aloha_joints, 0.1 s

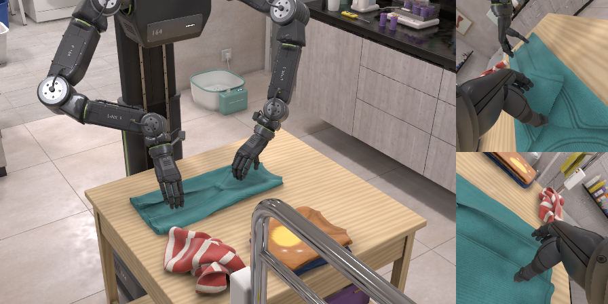R joints 21 45 -52 103 12 -63 64, 485 -220 860, -2 1 -100, 99 -14 -2, 79, tips 12 -7 104, 18 86 105, 3 85 105, -11 86 103, -23 82 89. L joints 87 11 -148 76 23 17 62, 485 24 856, 0 -3 -100, -9 100 -2, 65, tips 13 0 104, 18 -78 105, 3 -78 105, -11 -78 102, -23 -79 90. Torso joints 850. Base. Camera 1696 -824 1776, -73 47 -50, 55 84 -1
[1.521, 0.189, -2.578, 1.323, 0.398, 0.295, 1.080, 0.80, 0.013, 0.000, 0.104, 0.018, -0.078, 0.105, 0.003, -0.078, 0.105, -0.011, -0.078, 0.102, -0.023, -0.079, 0.090, 0.373, 0.777, -0.905, 1.803, 0.214, -1.102, 1.109, 0.98, 0.012, -0.007, 0.104, 0.018, 0.086, 0.105, 0.003, 0.085, 0.105, -0.011, 0.086, 0.103, -0.023, 0.082, 0.089, 0.850, 0.000, 0.000, 0.000]

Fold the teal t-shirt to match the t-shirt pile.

[1.507, 0.164, -2.580, 1.290, 0.345, 0.318, 1.115, 0.80, 0.013, -0.001, 0.104, 0.018, -0.078, 0.105, 0.003, -0.078, 0.105, -0.011, -0.079, 0.102, -0.023, -0.080, 0.090, 0.356, 0.738, -0.906, 1.777, 0.122, -1.112, 1.166, 0.98, 0.012, -0.006, 0.104, 0.018, 0.086, 0.105, 0.003, 0.085, 0.105, -0.011, 0.086, 0.103, -0.023, 0.085, 0.087, 0.850, 0.000, 0.000, 0.000]
